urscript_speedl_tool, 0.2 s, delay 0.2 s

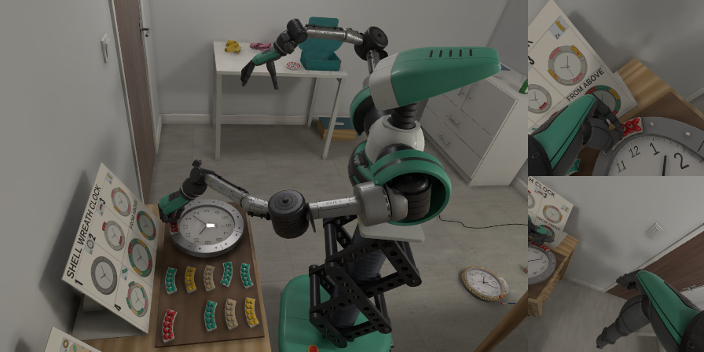R 38 545 1219, 0 100 0, -100 0 9, 96, tips 15 -12 123, 21 106 124, 4 106 125, -13 107 122, -28 104 102. L -224 893 858, 1 100 0, 99 -1 15, 0, tips 15 -39 123, 17 -53 124, 7 -43 72, -10 -41 64, -22 -40 58. Base. Camera 955, 6 62 78, 100 -10 0

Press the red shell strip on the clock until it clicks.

speedl(in_tool([0.000, 0.000, 0.000, 0.00, 0.00, 0.00]), a=5) # right
rq_move(0) # right
set_thumb([0.000, 0.000, 0.000]) # right
set_index([0.000, 0.000, 0.000]) # right
set_middle([0.000, 0.000, 0.000]) # right
set_ring([0.000, 0.000, 0.000]) # right
set_little([0.000, 0.000, 0.000]) # right
speedl(in_tool([0.000, 0.001, 0.021, 0.00, 0.00, 0.00]), a=5) # left
rq_move(254) # left
set_thumb([0.000, 0.000, 0.000]) # left
set_index([-0.004, -0.012, 0.004]) # left
set_middle([0.000, 0.000, 0.000]) # left
set_ring([0.000, 0.000, 0.000]) # left
set_little([0.000, 0.000, 0.000]) # left
set_base([0.000, 0.002, 0.00])
